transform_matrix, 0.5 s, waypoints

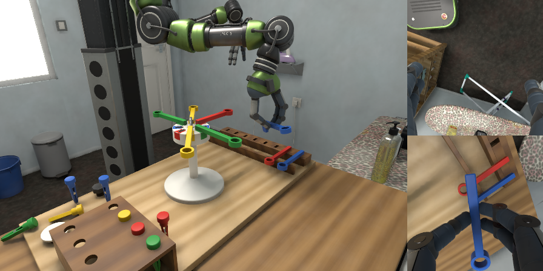R 580 -235 177, 24 8 -97, 76 61 24, 6, tips 0 -12 144, 12 11 146, -12 12 146. L 331 382 260, 0 0 -100, 17 99 0, 126, tips 0 75 145, 12 -74 147, -12 -74 147. Base. Camera 655 -944 449, -34 85 -41, 93 36 -3
right matrix: -0.604 0.759 0.241 0.580 0.792 0.605 0.079 -0.235 -0.086 0.238 -0.967 0.177; gripper: 0.006; thumb: 0.000 -0.012 0.144; index: 0.012 0.011 0.146; middle: -0.012 0.012 0.146
left matrix: -0.986 0.167 0.002 0.331 0.167 0.986 -0.003 0.382 -0.002 -0.002 -1.000 0.260; gripper: 0.126; thumb: 0.000 0.075 0.145; index: 0.012 -0.074 0.147; middle: -0.012 -0.074 0.147
base: 0.000 0.000 0.000

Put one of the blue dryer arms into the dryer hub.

right matrix: -0.986 -0.135 -0.093 0.494 -0.139 0.990 0.036 -0.332 0.087 0.048 -0.995 0.247; gripper: 0.000; thumb: 0.000 0.008 0.134; index: 0.012 -0.004 0.140; middle: -0.012 -0.003 0.140
left matrix: -0.986 0.167 0.004 0.330 0.167 0.986 -0.002 0.382 -0.004 -0.001 -1.000 0.260
base: -0.001 0.000 0.000
